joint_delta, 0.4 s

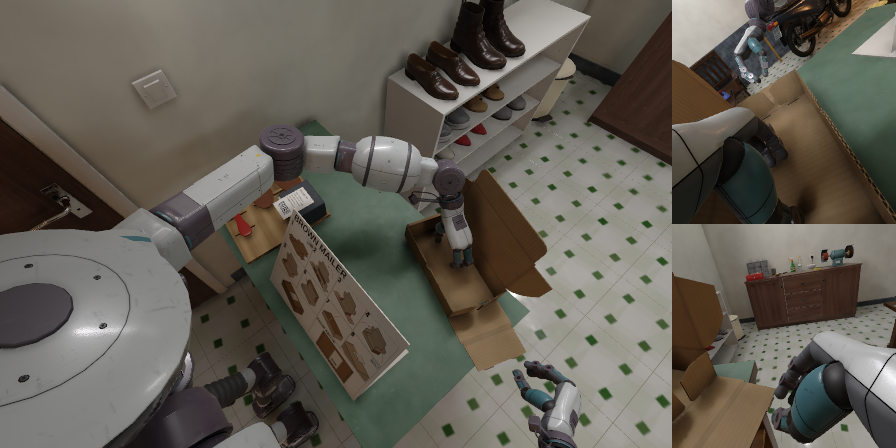R joints 29 74 -18 110 66 -25 55, 678 -401 837, 22 61 -76, 96 -28 5, 13, tips 22 42 153, 30 74 154, 6 76 155. L joints 105 23 -90 70 114 -62 -66, 787 -48 823, 1 0 -100, 22 97 0, 69, tips 21 -13 153, 30 -103 154, 6 -102 154. Torso joints 423. Base. Camera 308 -216 1735, 26 44 -86, 79 -61 -7

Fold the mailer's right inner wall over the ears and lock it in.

R520440465459497517451504t500498500i500502500m500501500 L491497497490498502490499t500498501i501500501m500500500
